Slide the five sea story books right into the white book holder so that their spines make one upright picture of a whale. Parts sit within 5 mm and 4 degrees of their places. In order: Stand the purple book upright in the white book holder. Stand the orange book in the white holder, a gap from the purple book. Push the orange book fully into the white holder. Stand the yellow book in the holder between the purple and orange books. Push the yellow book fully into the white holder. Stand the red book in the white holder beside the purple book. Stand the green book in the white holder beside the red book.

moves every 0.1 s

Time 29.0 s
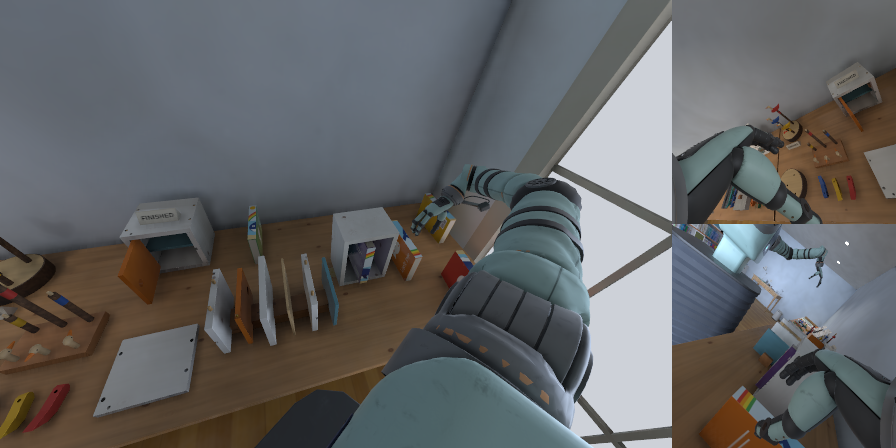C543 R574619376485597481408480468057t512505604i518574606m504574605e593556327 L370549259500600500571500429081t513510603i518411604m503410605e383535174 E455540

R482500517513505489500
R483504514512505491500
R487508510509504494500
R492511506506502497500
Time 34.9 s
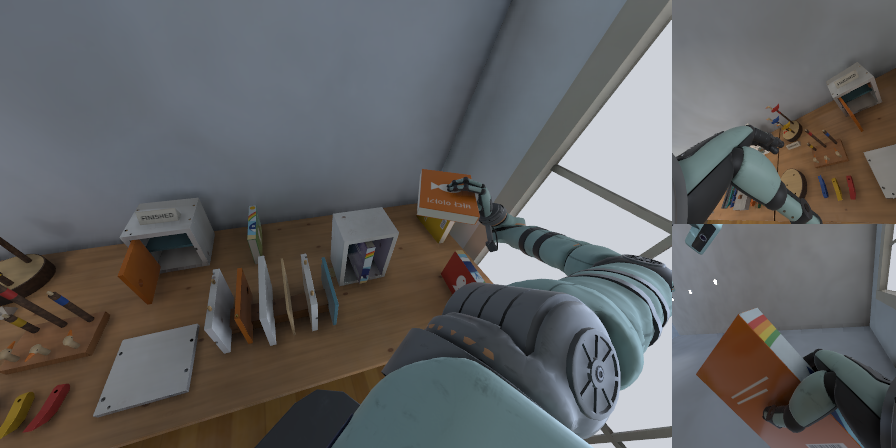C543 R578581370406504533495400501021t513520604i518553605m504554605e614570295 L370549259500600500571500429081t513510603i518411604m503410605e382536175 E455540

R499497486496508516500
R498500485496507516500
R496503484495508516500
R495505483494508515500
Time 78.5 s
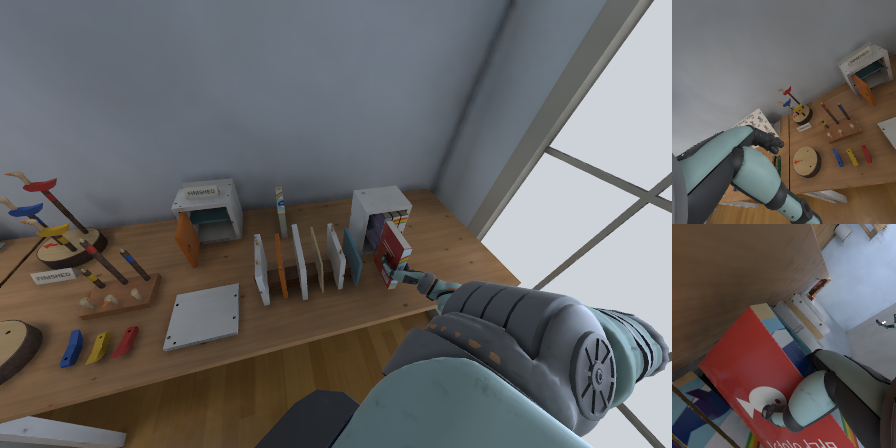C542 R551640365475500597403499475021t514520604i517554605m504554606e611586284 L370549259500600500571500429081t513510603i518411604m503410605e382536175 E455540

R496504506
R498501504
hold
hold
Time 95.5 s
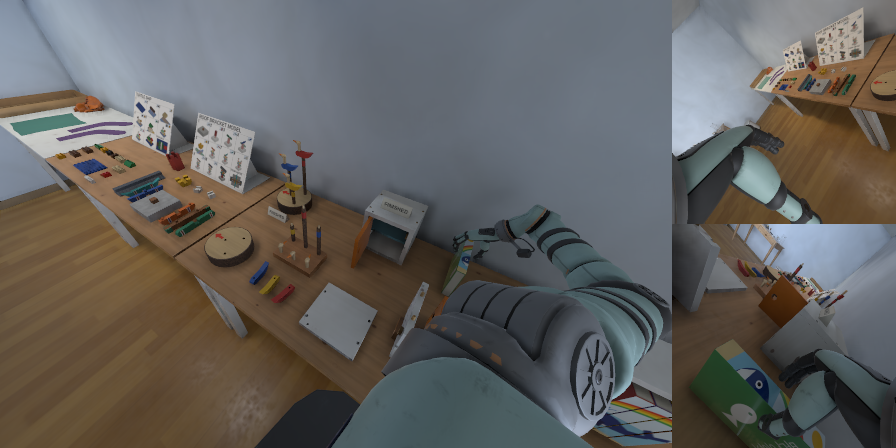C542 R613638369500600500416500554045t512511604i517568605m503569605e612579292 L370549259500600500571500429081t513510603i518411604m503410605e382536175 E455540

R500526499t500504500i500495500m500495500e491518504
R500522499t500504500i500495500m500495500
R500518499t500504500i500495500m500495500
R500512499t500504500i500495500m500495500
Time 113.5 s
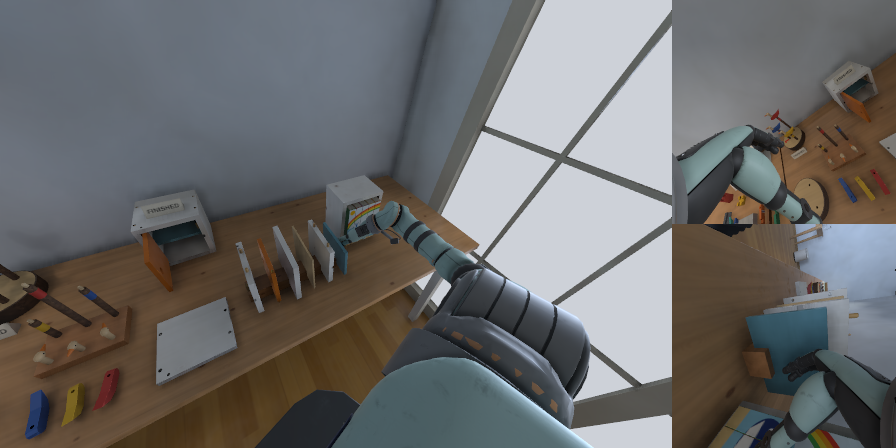C542 R520649390473582550413501452080t505486601i518587605m503586606e581603317 L370549259500600500571500429081t513510603i518411604m503410605e383536175 E455540

R525485491t506498501m500507500
R529480497t506505503m500502500
R532477503
R530477506t502503502
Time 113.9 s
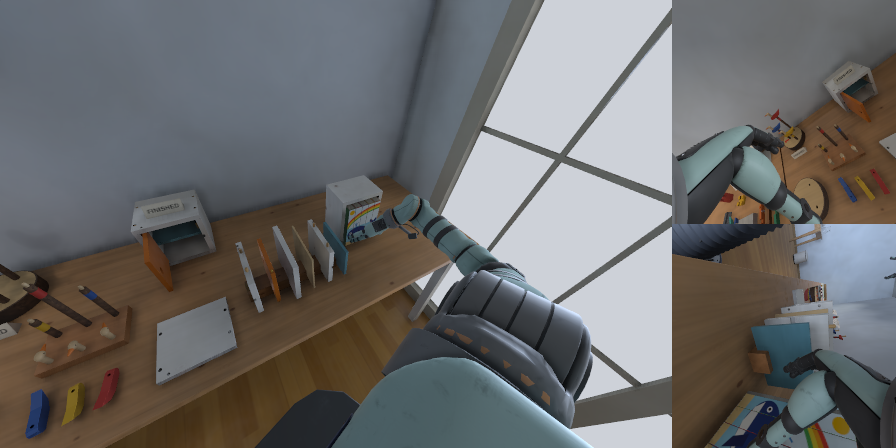C542 R533640390472582550413500451080t512488603i517588605m503590605e589598314 L370549259500600500571500429081t513510603i518411604m503410605e383536175 E455540

R525479505
R518485503
R511490501
R505494500
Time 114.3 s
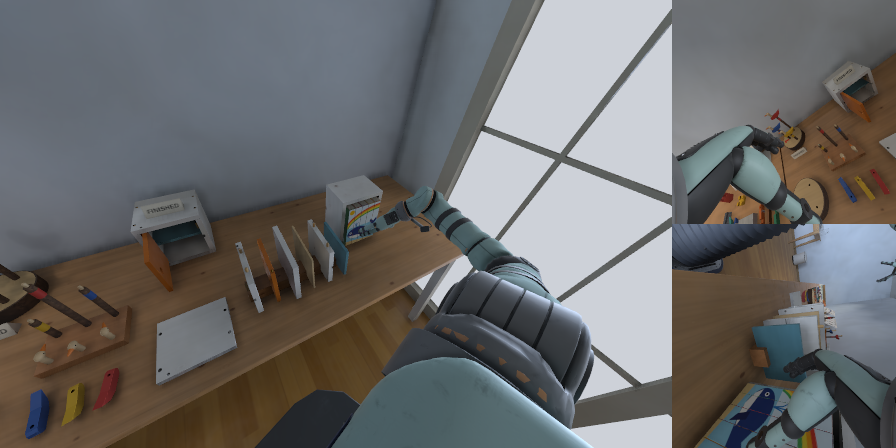C542 R540635392472582550413500451080t512489603i517588605m503590605e593593314 L370549259500600500571500429081t513510603i518411604m503410605e383536175 E455540

hold
hold
hold
hold
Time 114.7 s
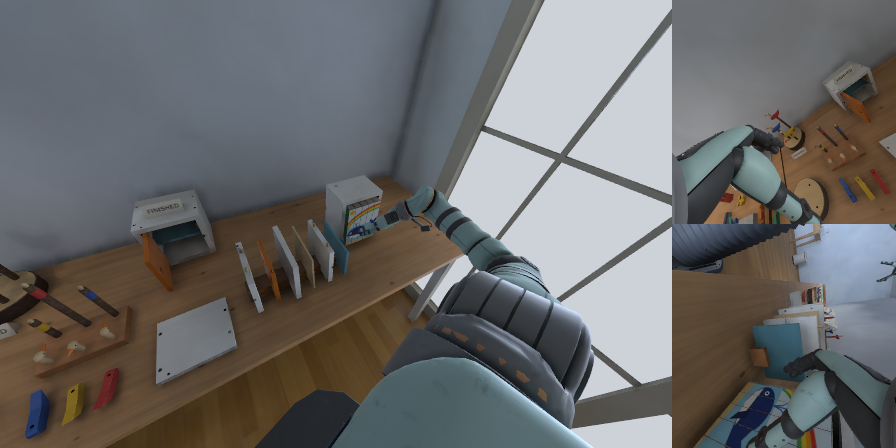C542 R540635392472582550413500451080t512489603i517588605m503590605e593592315 L370549259500600500571500429081t513510603i518411604m503410605e383536175 E455540

hold
hold
hold
hold
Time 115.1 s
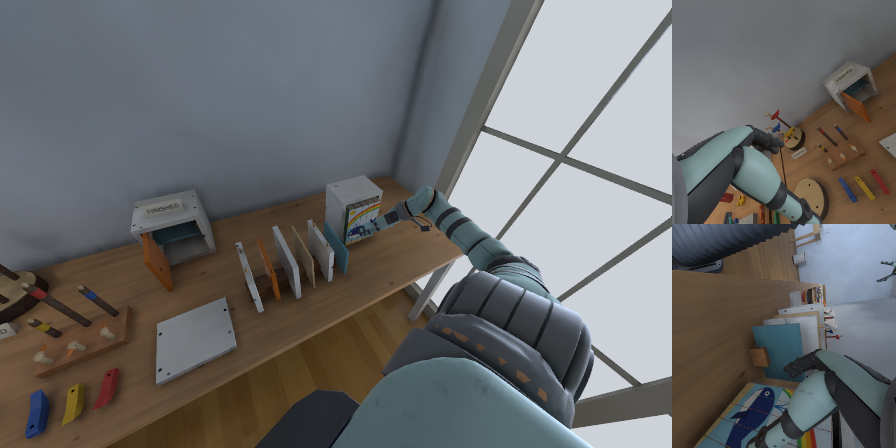C542 R540635392472582550413500451080t512489603i517588605m503590605e593592315 L370549259500600500571500429081t513510603i518411604m503410605e383536175 E455540

hold
hold
hold
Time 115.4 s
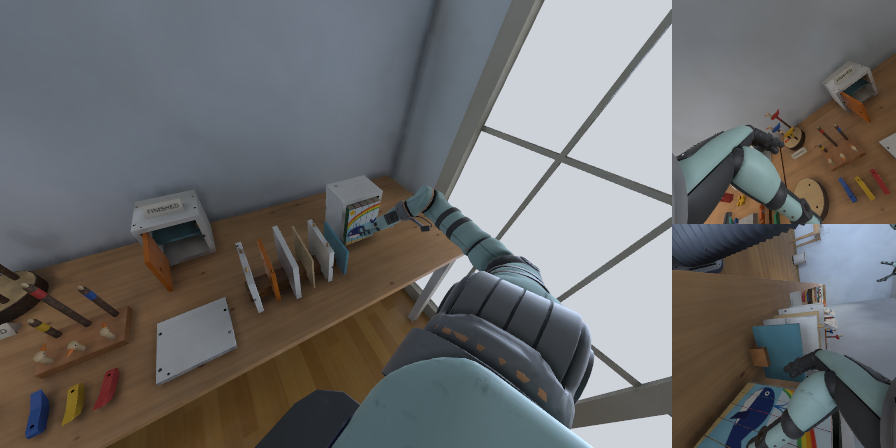C542 R540635392472582550413500451080t512489603i517588605m503590605e593592315 L370549259500600500571500429081t513510603i518411604m503410605e383536175 E455540

hold
hold
hold
hold
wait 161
done
